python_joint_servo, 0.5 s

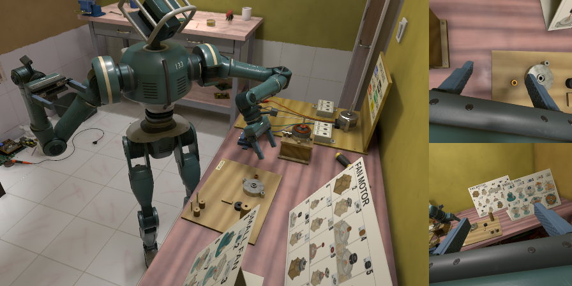R joints 1 42 76 139 -69 86 -2, 282 -352 380, 85 53 -7, 53 -85 -2, 110. L joints 75 61 -78 127 -130 94 91, 458 281 115, 49 25 -84, 47 -88 1, 90. Torso joints 477. Base. Camera 1212 -329 804, -73 37 -57, 44 90 3
right.servo_j([0.020, 0.734, 1.320, 2.423, -1.201, 1.503, -0.031])
right.gripper.move(0.110)
left.servo_j([1.308, 1.073, -1.367, 2.218, -2.269, 1.633, 1.588])
left.gripper.move(0.090)
torso.move(0.477)
base.move(0.000, 0.000, 0.000)

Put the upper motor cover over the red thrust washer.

right.servo_j([0.020, 0.731, 1.321, 2.424, -1.200, 1.503, -0.033])
left.servo_j([1.285, 0.746, -1.441, 1.947, -2.378, 1.591, 1.598])
